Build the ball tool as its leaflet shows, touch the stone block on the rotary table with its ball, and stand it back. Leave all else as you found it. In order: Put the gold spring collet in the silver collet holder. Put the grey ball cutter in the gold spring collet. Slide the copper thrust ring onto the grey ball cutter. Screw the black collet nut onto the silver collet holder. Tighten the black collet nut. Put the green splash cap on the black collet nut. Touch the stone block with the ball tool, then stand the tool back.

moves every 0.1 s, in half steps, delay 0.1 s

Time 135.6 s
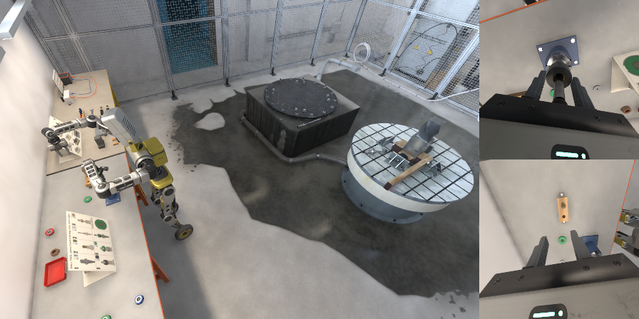C547 R172807543500600500583500555044e214768599 L243842504501600500497501400049e290790450

hold
L499502496
Le500490503
hold
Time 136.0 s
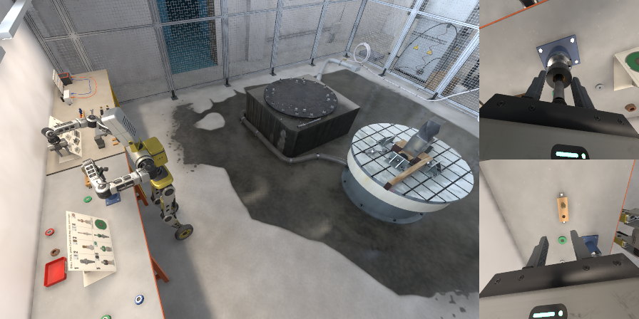C547 R172807543500600500583500555044e214769599 L243842504500600501496501400049e291790449

hold
L499502496497506500500
L499502496497516500500
L499500496498528501500
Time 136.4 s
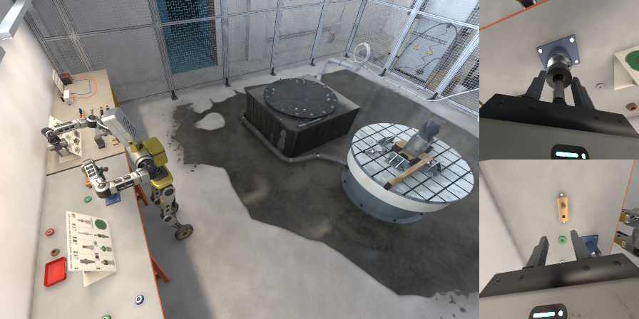C547 R172807543500600500583500555044e214769599 L243842504500600500488500401050e290789450

L499500496498538501500
L499500496498544501500
L497500495498542501500
L499500496499532498500
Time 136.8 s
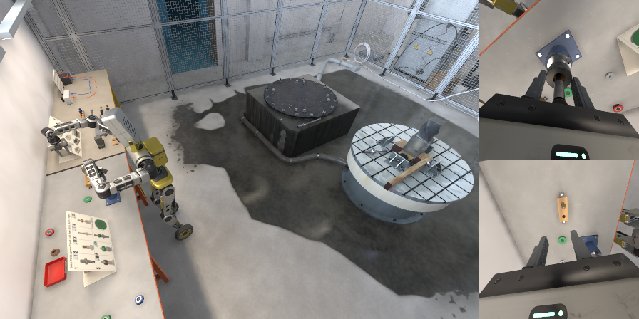C547 R172807543500600500583500555044e214769599 L243842504500600500460500408048e290790450

L499500496497520500500
L501500494497512500500
hold
hold
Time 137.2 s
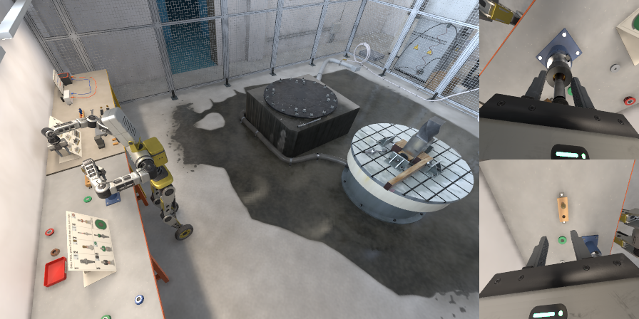C547 R171807543500600500583500555044e214769599 L242842504500600500455499411049e290790450

L501502494499502498514
L501502494499502498513
hold
L502500499
hold
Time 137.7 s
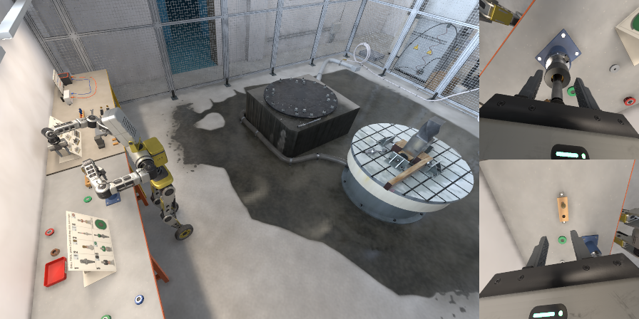C547 R172807543500600500583500555044e214769599 L243843503500600499454499411062e290791450

hold
hold
L498500501500484500500
L500500503501462502500
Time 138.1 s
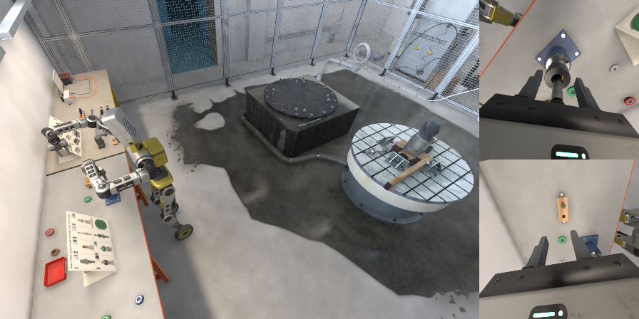C547 R172807543500600500583500555044e214769599 L243843503500600499458499409062e290790450

L501500502501432502500e503490498
L500500500500408500500
L498498501500394500500
L500498503500388500500
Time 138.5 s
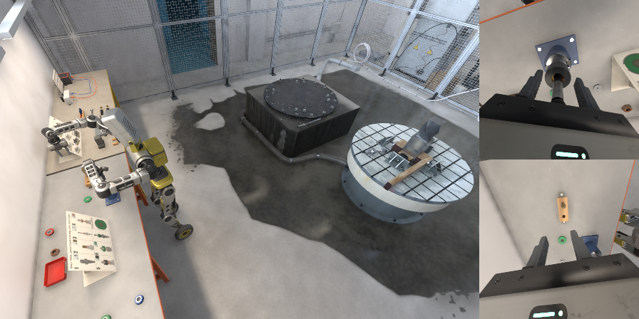C547 R172807543500600500583500555044e214769599 L243842504500600500529500404062e290789450

L500500503501386502500e500488503
L500500503501384502500
L501500502501384502500
L500500500500386500500e501488502
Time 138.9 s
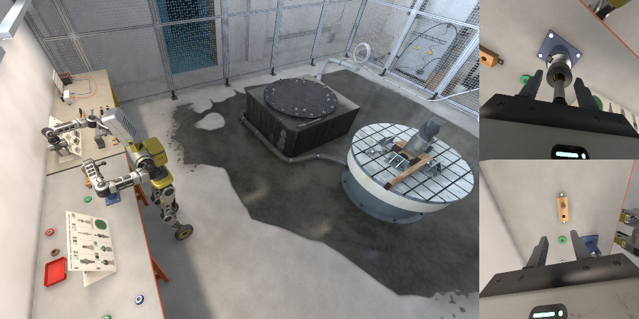C547 R172807543500600500583500555044e214769599 L243842504499600500591501459062e291787450

L500500500502386499500
L500500500502386499500
L500500500500386500500e501484504
L500500500500386500500
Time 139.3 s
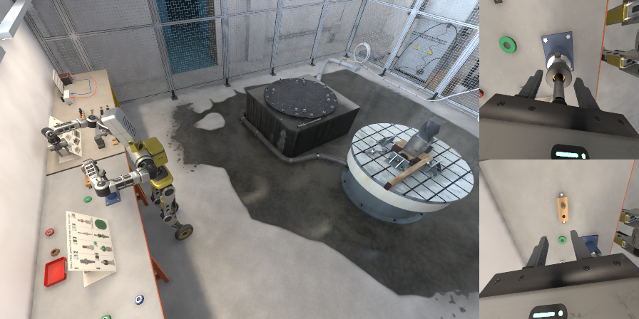C547 R172807543500600500583500555044e214769599 L242842504499600500591501542062e291784450

L500498500500388500500
L500500500502396499500e503488500
L500500500500420500500
L500500500500448500460
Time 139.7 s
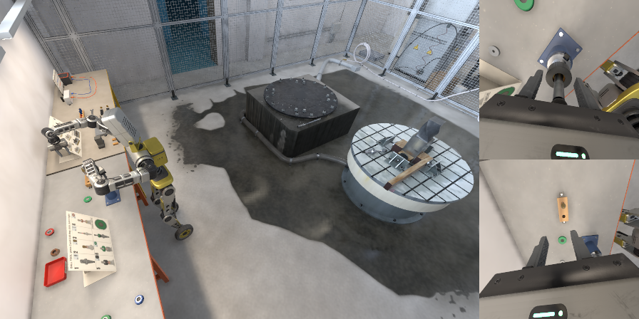C547 R172807543500600500583500555044e214769599 L243842504500600500545501589062e291782451

L500500500500474500460
L500500500500492500460
L500500500500500500490
L500500500500502500490
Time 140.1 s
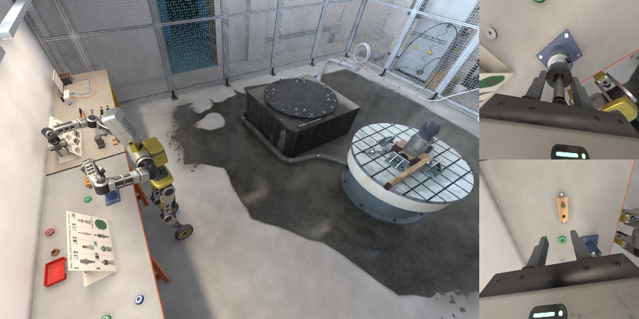C547 R172807543500600500583500555044e214769599 L243842504500600500539501592048e291781451

L500500500500514500490
L500500500500528500500
L500500500500542500500
L500500500500552500500e498502501
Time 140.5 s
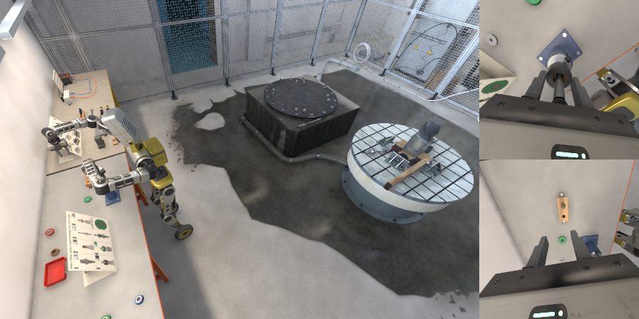C547 R172807543500600500583500555044e214769599 L243842504500600500554500584050e291782451

L500500500500558500500
L500500500500560500500
L500500500500560500500
L500500500500558500500
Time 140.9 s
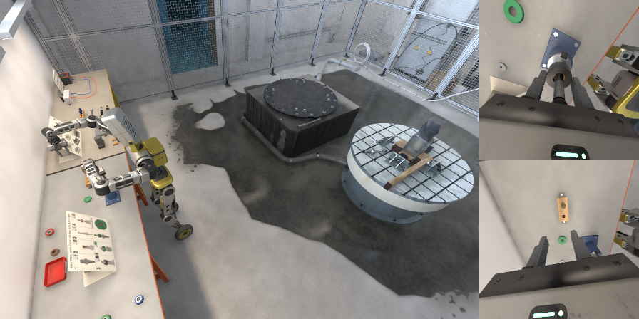C547 R172807543500600500583500555044e214769599 L243842504500600500584500554049e291784450

L500500500500560500500e500500500
L500502500500556500500
L500500500500542500500
L500500500500526500500
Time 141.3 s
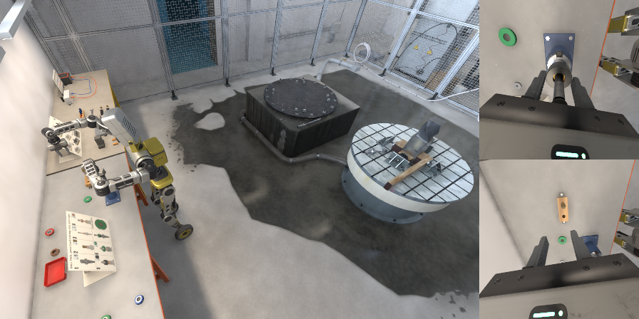C547 R172807543500600500583500555044e214769599 L243842504500600500598500517049e291785450

hold
L500500500500502500500
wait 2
L500500500500508500500
L500500500500516500500
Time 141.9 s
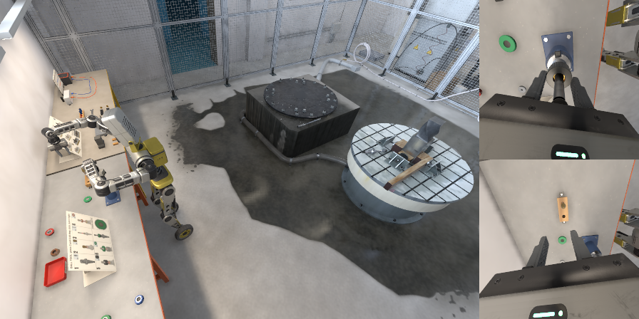C547 R172807543500600500583500555044e214769599 L243842504500600500599500510048e291785450

L500500500498528501500
L502500499498540501500
L502500499500546500500
L503500500500542500500
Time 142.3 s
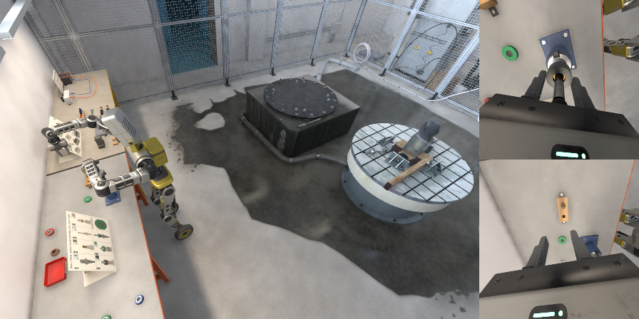C547 R172807543500600500583500555044e214769599 L243842504499600500599501486050e291786450

L502500499500532500500
L502502499499520498500
L500502497499508498500
hold
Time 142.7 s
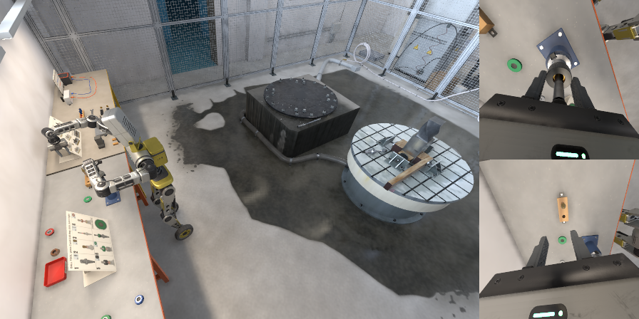C547 R172807543500600500583500555044e214769599 L243842504499600500595500469048e291787450

hold
L503500498500504500500
L503500498500512500500
L502500496499526498500
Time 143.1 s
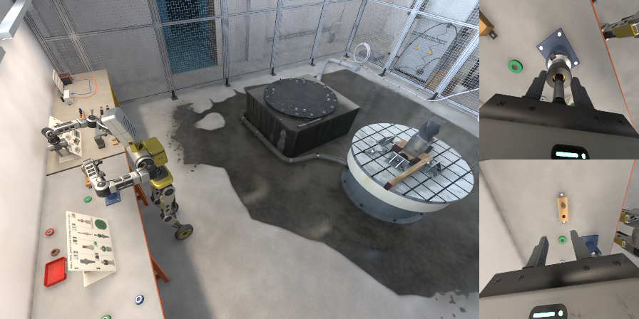C547 R171807543500600500583500555044e214769599 L243842504499600500594501465048e291787450

L502502496499536498500e500500500
L502502496499542498500
L503500498499544498500
L503500498499534498500
